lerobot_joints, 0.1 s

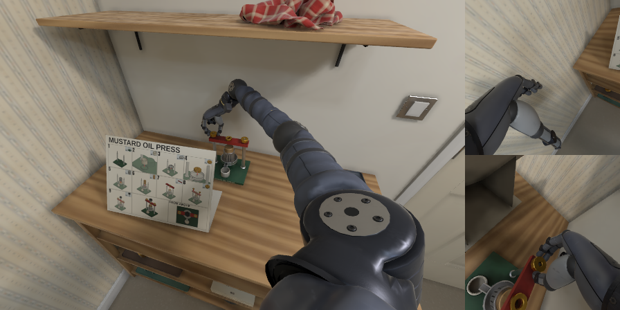R joints 64 50 -40 41 86 -73 -53, 644 -514 192, -1 0 -100, 85 53 0, 26, tips 14 25 124, 23 67 125, 6 66 125, -10 40 66, -21 39 59. L joints 88 51 -55 105 68 -98 45, 557 254 427, 0 0 -100, -100 0 0, 96, tips 15 12 123, 21 -106 124, 4 -106 125, -13 -107 122, -28 -104 102. Torso joints 799. Base. Head -47 41. Camera 108 -61 669, 51 -55 -66, -73 -68 0
{"right_j1.pos": 64.2, "right_j2.pos": 50.2, "right_j3.pos": -39.8, "right_j4.pos": 40.9, "right_j5.pos": 85.9, "right_j6.pos": -72.9, "right_j7.pos": -53.5, "right_grip.pos": 27, "right_thumb_x.pos": 14.3, "right_thumb_y.pos": 25.1, "right_thumb_z.pos": 124.3, "right_index_x.pos": 23.5, "right_index_y.pos": 66.5, "right_index_z.pos": 125.4, "right_middle_x.pos": 6.1, "right_middle_y.pos": 65.9, "right_middle_z.pos": 124.8, "right_ring_x.pos": -10.2, "right_ring_y.pos": 40.2, "right_ring_z.pos": 65.6, "right_little_x.pos": -21.2, "right_little_y.pos": 39.4, "right_little_z.pos": 59.1, "left_j1.pos": 88.4, "left_j2.pos": 51.4, "left_j3.pos": -55.4, "left_j4.pos": 105.1, "left_j5.pos": 68.4, "left_j6.pos": -98.1, "left_j7.pos": 45.0, "left_grip.pos": 100, "left_thumb_x.pos": 15.1, "left_thumb_y.pos": 12.0, "left_thumb_z.pos": 123.1, "left_index_x.pos": 21.1, "left_index_y.pos": -105.7, "left_index_z.pos": 124.2, "left_middle_x.pos": 4.0, "left_middle_y.pos": -106.2, "left_middle_z.pos": 125.3, "left_ring_x.pos": -12.5, "left_ring_y.pos": -106.9, "left_ring_z.pos": 121.5, "left_little_x.pos": -28.1, "left_little_y.pos": -104.4, "left_little_z.pos": 102.2, "t1.pos": 799.1, "forward.pos": 0.0, "left.pos": 0.0, "turn_left.pos": 0.0, "pan.pos": -47.0, "tilt.pos": 41.0}

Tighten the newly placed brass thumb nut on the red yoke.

{"right_j1.pos": 58.5, "right_j2.pos": 54.9, "right_j3.pos": -40.5, "right_j4.pos": 54.3, "right_j5.pos": 79.9, "right_j6.pos": -64.8, "right_j7.pos": -29.8, "right_grip.pos": 10, "right_thumb_x.pos": 16.3, "right_thumb_y.pos": 36.1, "right_thumb_z.pos": 122.3, "right_index_x.pos": 23.3, "right_index_y.pos": 62.8, "right_index_z.pos": 124.5, "right_middle_x.pos": 6.1, "right_middle_y.pos": 63.6, "right_middle_z.pos": 124.0, "right_ring_x.pos": -10.2, "right_ring_y.pos": 40.0, "right_ring_z.pos": 63.0, "right_little_x.pos": -20.2, "right_little_y.pos": 39.4, "right_little_z.pos": 56.1, "left_j1.pos": 88.3, "left_j2.pos": 51.4, "left_j3.pos": -55.4, "left_j4.pos": 105.0, "left_j5.pos": 68.3, "left_j6.pos": -98.0, "left_j7.pos": 44.9, "left_grip.pos": 100, "left_thumb_x.pos": 15.1, "left_thumb_y.pos": 12.0, "left_thumb_z.pos": 123.1, "left_index_x.pos": 21.1, "left_index_y.pos": -105.7, "left_index_z.pos": 124.2, "left_middle_x.pos": 4.0, "left_middle_y.pos": -106.2, "left_middle_z.pos": 125.3, "left_ring_x.pos": -12.5, "left_ring_y.pos": -106.9, "left_ring_z.pos": 121.5, "left_little_x.pos": -28.1, "left_little_y.pos": -104.4, "left_little_z.pos": 102.2, "t1.pos": 799.1, "forward.pos": 0.0, "left.pos": 0.0, "turn_left.pos": 0.0, "pan.pos": -46.9, "tilt.pos": 41.0}
